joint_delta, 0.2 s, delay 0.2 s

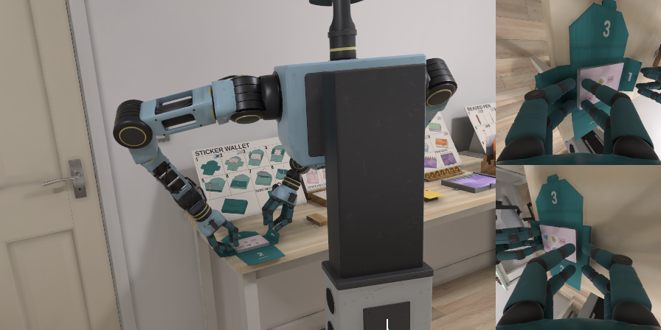R joints 47 8 -84 80 -110 56 -42, 354 145 852, -15 52 -84, 23 -81 -54, 8, tips 19 -12 131, 19 13 131, -19 12 131, -19 -12 131. L joints 66 83 -121 108 -61 22 -85, 312 291 821, 15 -52 -84, 23 -81 55, 7, tips 19 12 131, 19 -12 131, -19 -12 131, -19 12 131. Torso joints 795. Base. Camera -906 363 1350, 97 -12 -22, -14 -99 -8

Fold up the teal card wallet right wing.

R503498502501502505503499t500500500i500500500m500499499r500500500 L495494500493510498491511t500500500i500490503m500489503r500500500 B500500500
